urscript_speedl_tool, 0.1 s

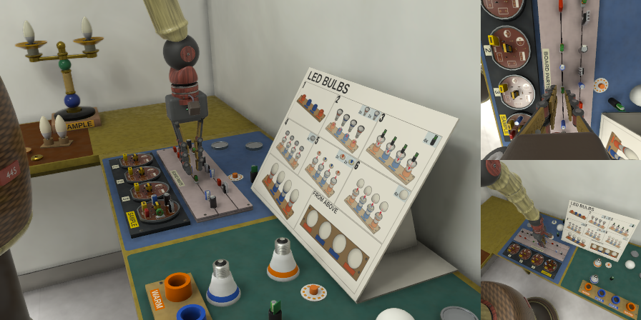R -144 442 1042, 0 100 0, 93 0 37, 17. Base. Camera 1286, -2 39 92, 100 6 0

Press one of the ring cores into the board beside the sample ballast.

speedl(in_tool([0.003, 0.005, 0.019, 0.00, 0.00, 0.00]), a=5)
rq_move(221)
set_base([0.000, 0.000, 0.00])
